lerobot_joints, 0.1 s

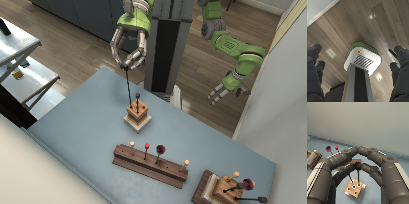R joints -14 -11 68 98 118 121 -119, 576 -165 1224, 84 -15 -52, -20 -98 -3, 0, tips 18 -6 146, 18 7 146, -18 13 147, -18 -13 147. L joints 15 -32 72 71 121 147 -138, 415 284 906, 0 0 -100, 44 -90 0, 126, tips 18 74 147, 18 -74 147, -18 -74 147, -18 74 147. Torso joints 738. Base. Camera 944 -91 1580, -56 3 -83, -5 100 7
{"right_j1.pos": -14.0, "right_j2.pos": -11.1, "right_j3.pos": 67.7, "right_j4.pos": 97.7, "right_j5.pos": 117.9, "right_j6.pos": 120.7, "right_j7.pos": -118.8, "right_grip.pos": 0, "right_thumb_x.pos": 18.4, "right_thumb_y.pos": -5.9, "right_thumb_z.pos": 146.5, "right_index_x.pos": 18.4, "right_index_y.pos": 7.0, "right_index_z.pos": 146.3, "right_middle_x.pos": -18.4, "right_middle_y.pos": 12.9, "right_middle_z.pos": 146.9, "right_ring_x.pos": -18.4, "right_ring_y.pos": -12.7, "right_ring_z.pos": 146.8, "left_j1.pos": 14.6, "left_j2.pos": -31.6, "left_j3.pos": 72.3, "left_j4.pos": 71.3, "left_j5.pos": 121.0, "left_j6.pos": 146.8, "left_j7.pos": -137.6, "left_grip.pos": 100, "left_thumb_x.pos": 18.4, "left_thumb_y.pos": 74.0, "left_thumb_z.pos": 146.6, "left_index_x.pos": 18.4, "left_index_y.pos": -74.1, "left_index_z.pos": 146.5, "left_middle_x.pos": -18.4, "left_middle_y.pos": -74.1, "left_middle_z.pos": 146.5, "left_ring_x.pos": -18.4, "left_ring_y.pos": 74.1, "left_ring_z.pos": 146.5, "t1.pos": 738.1, "forward.pos": 0.0, "left.pos": 0.0, "turn_left.pos": 0.0}

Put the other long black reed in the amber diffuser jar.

{"right_j1.pos": -14.3, "right_j2.pos": -13.1, "right_j3.pos": 63.4, "right_j4.pos": 100.9, "right_j5.pos": 120.2, "right_j6.pos": 116.4, "right_j7.pos": -115.2, "right_grip.pos": 0, "right_thumb_x.pos": 18.4, "right_thumb_y.pos": -3.7, "right_thumb_z.pos": 145.5, "right_index_x.pos": 18.4, "right_index_y.pos": 4.0, "right_index_z.pos": 145.3, "right_middle_x.pos": -18.4, "right_middle_y.pos": 5.4, "right_middle_z.pos": 144.1, "right_ring_x.pos": -18.4, "right_ring_y.pos": -6.6, "right_ring_z.pos": 144.6, "left_j1.pos": 14.6, "left_j2.pos": -31.6, "left_j3.pos": 72.3, "left_j4.pos": 71.3, "left_j5.pos": 121.0, "left_j6.pos": 146.8, "left_j7.pos": -137.6, "left_grip.pos": 100, "left_thumb_x.pos": 18.4, "left_thumb_y.pos": 74.0, "left_thumb_z.pos": 146.6, "left_index_x.pos": 18.4, "left_index_y.pos": -74.1, "left_index_z.pos": 146.5, "left_middle_x.pos": -18.4, "left_middle_y.pos": -74.1, "left_middle_z.pos": 146.5, "left_ring_x.pos": -18.4, "left_ring_y.pos": 74.1, "left_ring_z.pos": 146.5, "t1.pos": 738.1, "forward.pos": -0.1, "left.pos": 0.1, "turn_left.pos": 0.0}
